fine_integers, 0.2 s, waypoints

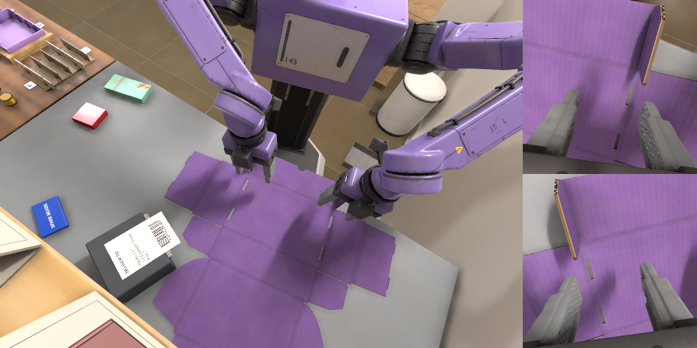R 453 -74 76, 3 20 -98, 16 97 20, 60. L 486 119 76, -4 -20 -98, 16 97 -20, 60. Base. Camera 748 -55 618, -47 -1 -88, -23 97 12
45320,-7419,7580,2588,31006,3204,6000,48558,11887,7589,-2560,-30919,3139,6000,0,0,0

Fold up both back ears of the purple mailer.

51510,-11428,5878,2580,31057,2223,6000,55558,13631,5785,-2583,-31102,2309,6000,0,0,1
